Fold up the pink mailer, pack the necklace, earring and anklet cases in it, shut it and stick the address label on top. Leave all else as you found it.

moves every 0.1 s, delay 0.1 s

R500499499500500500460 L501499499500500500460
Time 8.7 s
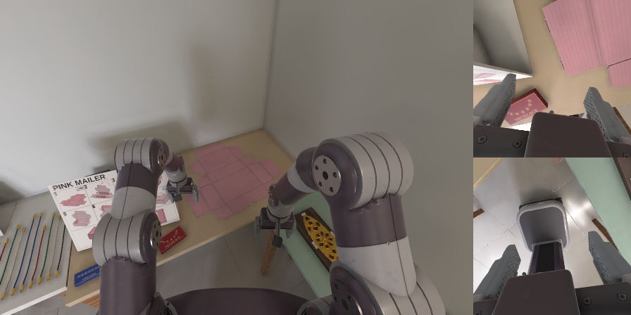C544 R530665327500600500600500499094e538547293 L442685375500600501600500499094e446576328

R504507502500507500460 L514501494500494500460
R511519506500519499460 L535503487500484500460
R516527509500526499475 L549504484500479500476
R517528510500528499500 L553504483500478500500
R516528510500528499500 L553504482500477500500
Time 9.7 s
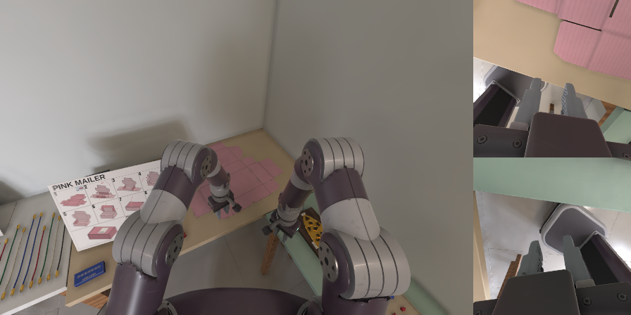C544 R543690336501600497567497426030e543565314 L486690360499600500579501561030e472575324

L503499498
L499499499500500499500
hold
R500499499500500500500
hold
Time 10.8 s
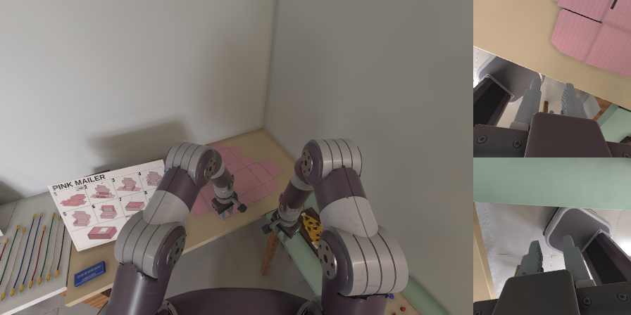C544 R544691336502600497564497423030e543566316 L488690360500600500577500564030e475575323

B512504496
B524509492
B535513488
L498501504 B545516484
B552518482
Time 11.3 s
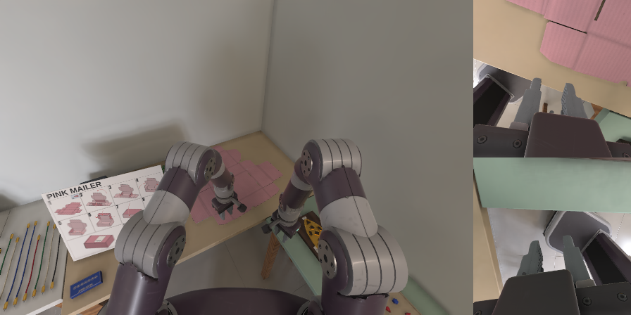C544 R544690338502600498564497423030e543567318 L488690361500600501577500564030e474575325

B556519481
R500500499 B557519480
B556519481
B552518482
B546516484
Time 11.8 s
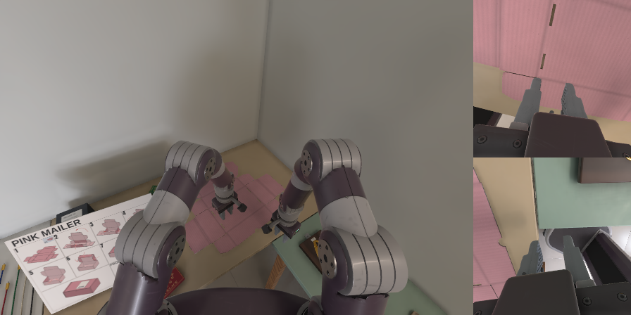C544 R544691336502600497564497423030e543567316 L488690360500600500577500564030e475575323

B537513487
B527509491
B515505495
hold
hold
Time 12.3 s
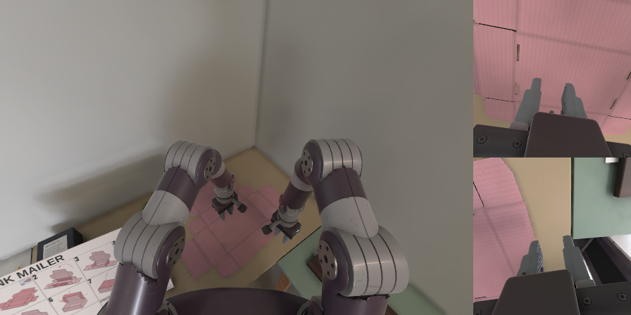C544 R544691335502600497564496423030e544566314 L489690359500600500577500564030e475575321

hold
hold
hold
hold
hold
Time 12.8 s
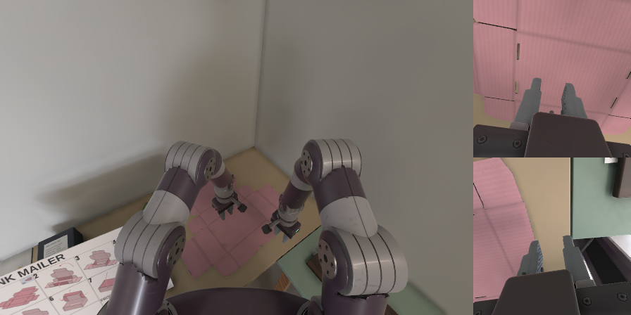C544 R544691337502600497564497423030e543567316 L488690360500600500577500564030e475575323

hold
R500501499 L500501499
R500508500e500509501 L500508500e500509501
R499515500e500516500 L499515500e500516500
R499517499e500518499 L499517499e499519499
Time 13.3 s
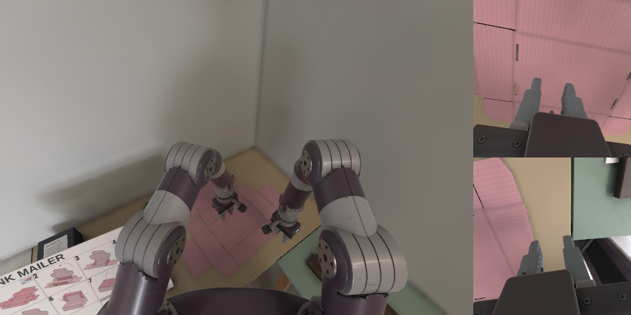C544 R544692337502600497564497423030e543567317 L488691360500600500577500564030e475576324

R500513499e500514499 L500513498e500515499
R500506499 L500506498
hold
hold
hold
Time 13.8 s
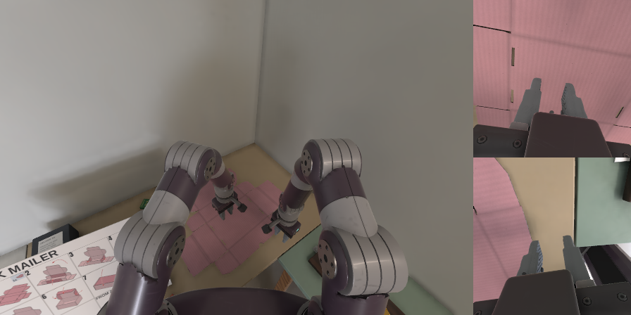C544 R544691337502600498564497423030e543567316 L488690360500600500577500564030e475575323

hold
R497515498 L498513500
R495529498 L497526500
R496528499 L498527501
R498520499 L499520500
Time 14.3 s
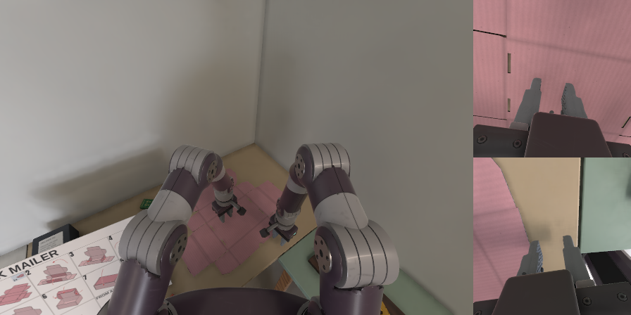C544 R543699336502600497564496423030e542572320 L488698360500600500577500564030e475580326

R499514499 L499514499
R500510497 L499510498
R500504499 L500509498
L500509499
L500509499
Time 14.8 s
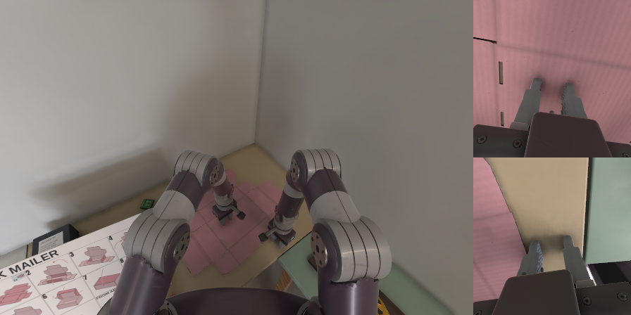C544 R543705337502600498564497423030e542579323 L488704361500600501577500564030e476586329

hold
hold
R497500504
R494499507 L501508498
R494499507
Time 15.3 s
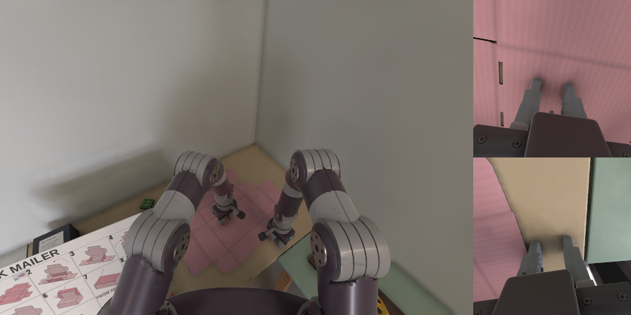C544 R542705338502600498564497423030e542579324 L487704361500600501577500564030e476586329

R496500505
hold
R499499502
R498496502
R498493503
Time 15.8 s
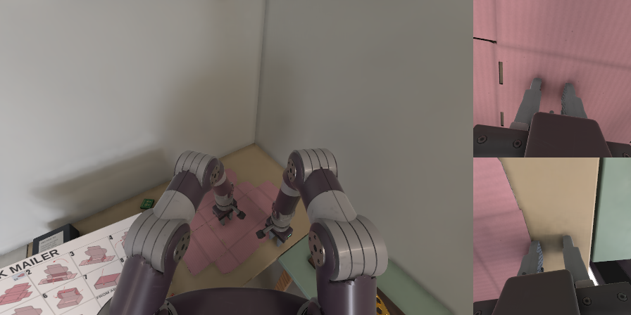C544 R541705339502600497564496423029e540580324 L488704361500600501577500564030e476586329

R498490503
R497486504
R496484506
R494483508
R492483510
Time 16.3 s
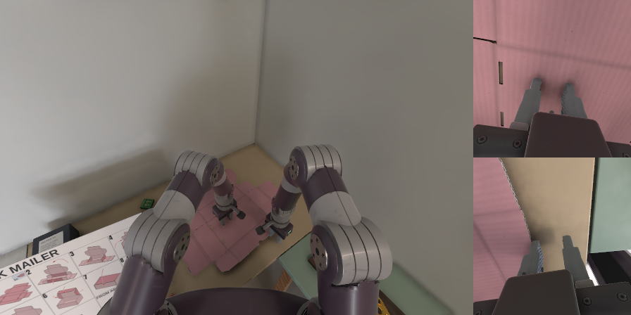C544 R540699340503600496564496423029e540575322 L487704361500600501577500564030e476586329

R492484510 L501508498499500500500
R499491501
R508501490
R511511486
R509519490
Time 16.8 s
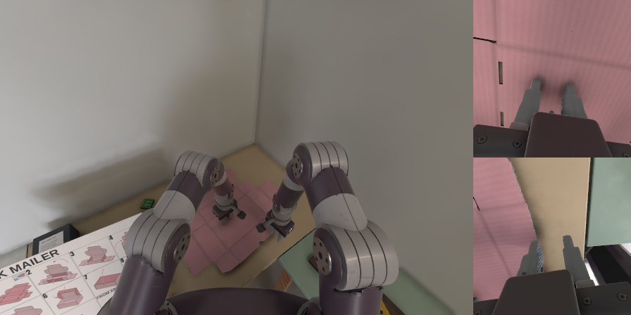C544 R541695339502600497564497423030e541571320 L488704361500600501577500564030e477586329

R504522495
R501521499
R500512500
R500503500
hold
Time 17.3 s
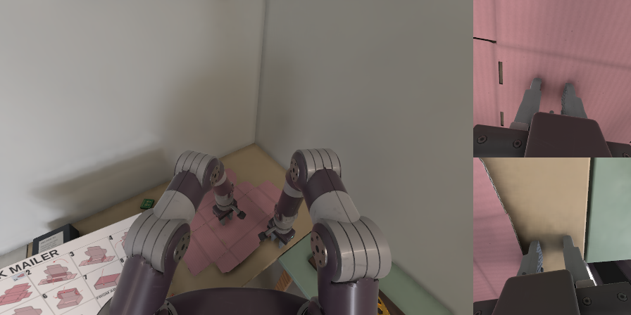C544 R542705337502600497564497423030e542579323 L488704361500600500577500564030e476586329

hold
R498500504500499500500
R495500508
R496499507
R497498504
R498495502
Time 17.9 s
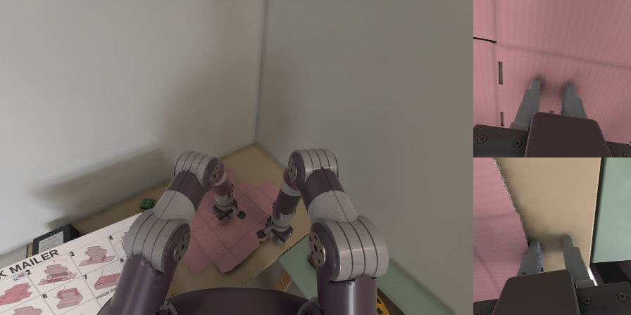C544 R541705339502600497565496424030e541579324 L488704361500600500577500564030e476586329

R498490502
R497485504
R495483506
R494482508
R493482510
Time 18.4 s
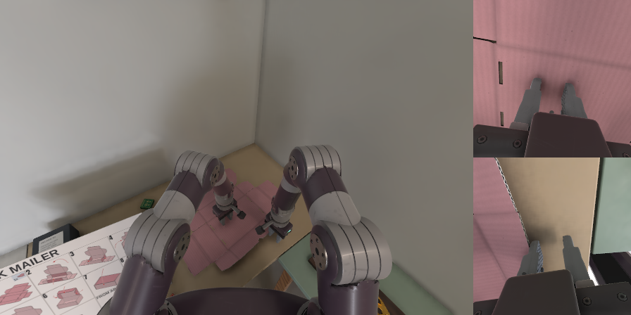C544 R539699341502600497565496424030e540575322 L488704361500600501577500564030e476586329

R490482513
R488484515
R487488516
R487493518
R489498523498500505500
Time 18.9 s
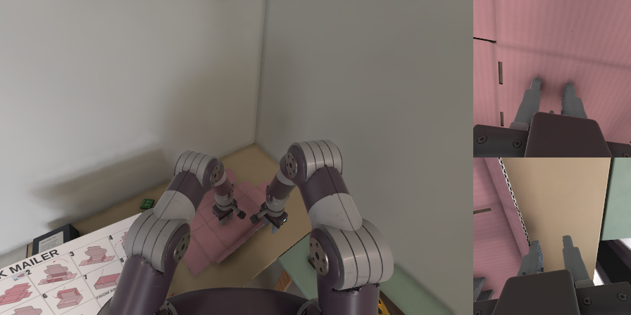C544 R534691347502600497565496424029e537570320 L488704361500600501576500565030e476586329

R491502528496500509500
R493505530495500511500
R494507529495500511500
R494511526496500509500
R495515522497501508500
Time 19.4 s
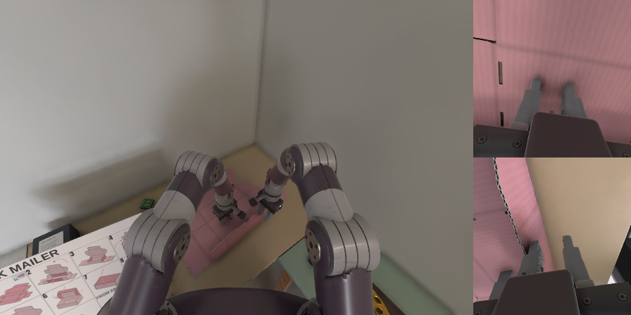C544 R529692360488599488565499424029e540578327 L488704361500600501576500565030e476586329

R495519516
R496521510
R498517506
R500515504
hold
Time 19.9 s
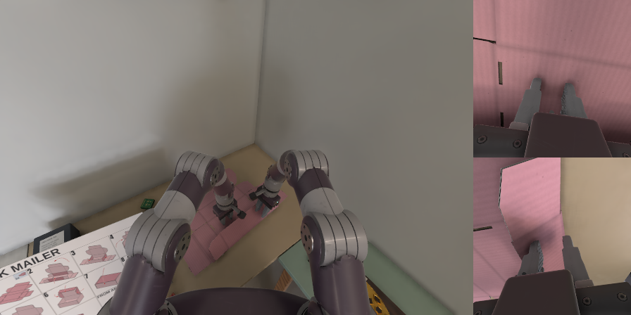C543 R527697368480597486565503424029e541588333 L488704363500600501576499564030e477587330

R502510503
R504498498
R507486492500501497500
R509482482503500493500 L500508497499500500500
R508483472506500489500
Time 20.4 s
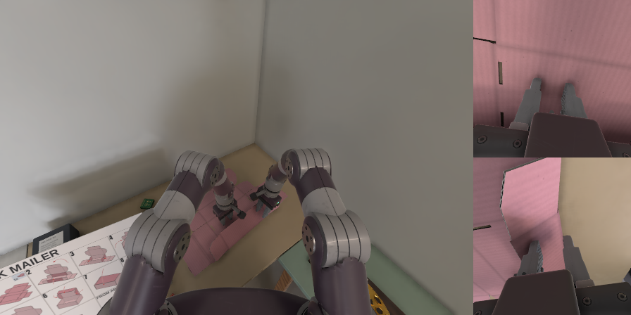C544 R528695365481597487565502424030e541584330 L488704361500600501577500564030e476586329

R508490466506500487500
R508495467506500487500
R505488480503499492500
R502478495501499497500
R503480510502500500500
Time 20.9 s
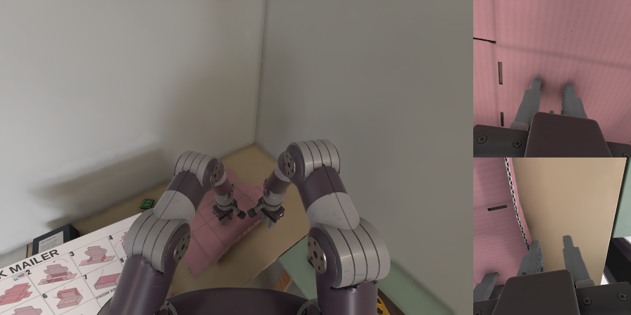C544 R532688351500600497565498424030e537569320 L488704361500600501576500564030e476586329

R504488518502500501500
R503495513
R501498505501500500500
hold
hold
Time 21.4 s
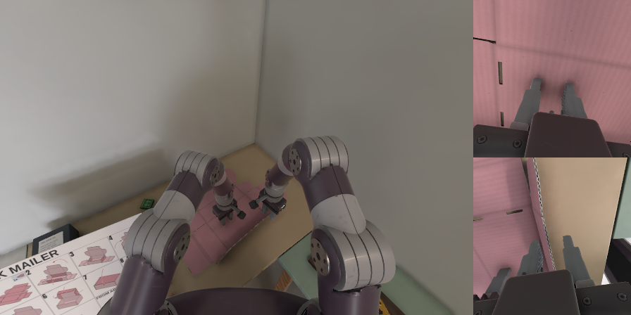C544 R533682356500600500565500424030e538566318 L488704361500600501576500564030e476586329

R499510501
R498520504
R498523505
R498520504500500500500
R498512502
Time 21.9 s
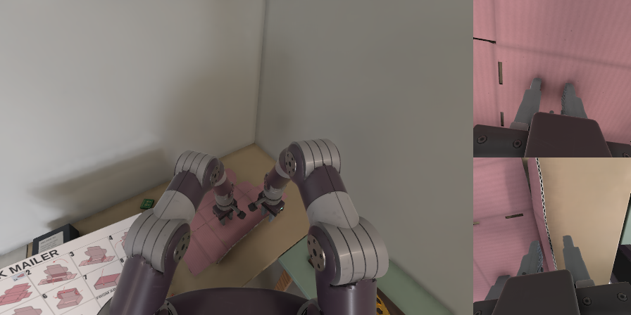C544 R532689357500600500565500424030e537572322 L488704361500600501576500564030e476586329

hold
hold
hold
R500500500500500500470 L500501498499499500500
L499495498
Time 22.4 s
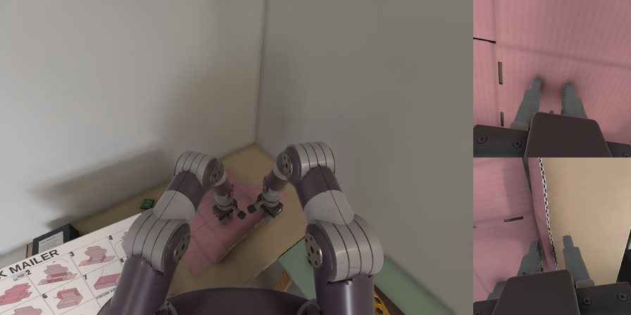C544 R532692358500600500565500424030e537574323 L488704361500600501576500564030e476586329

R501499500 L499491499500499500500
R502501496499500500500 L501490498
R500501495499503500500 L505494493500503500500
R498501492499506500500 L508498491500506500500
R497501491499508500500 L505499496500509500500
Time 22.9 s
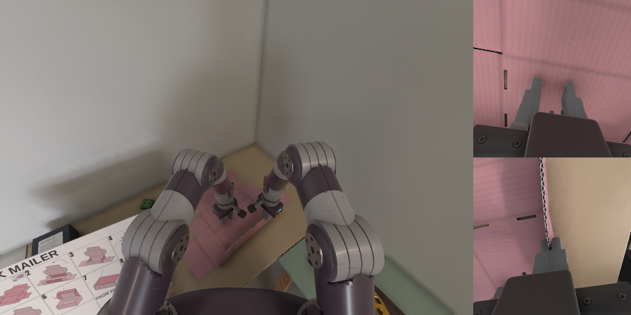C544 R532692357500600500564500423002e537574322 L488701359500600500577500564030e477583327

R496501489499510500500 L500499502500511500500
R494501488499512500500 L497499506500512500500
R493501487499514501500 L496499507500513500500
R492501486500514501500 L496500507500513500500
R491501485499514500500 L496500507500514500500
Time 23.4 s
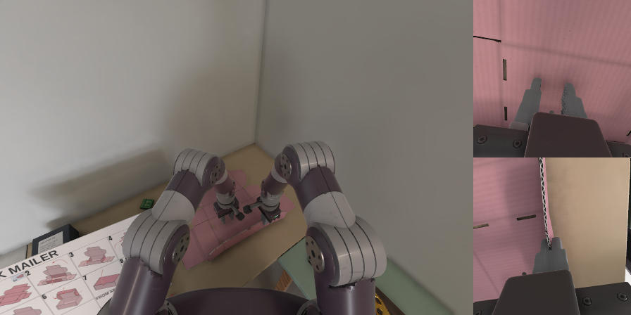C544 R529692353500600501546501411002e535572320 L489700361500600500589500546030e477583327

R490501485499515500500 L497499507500515500500
R490501486499515500500 L498499507500515500500
R489501487499514501500 L498500507500514500500
R489501488499513501500 L498500506500513500500
R490501489499512501500 L498500505500512500500
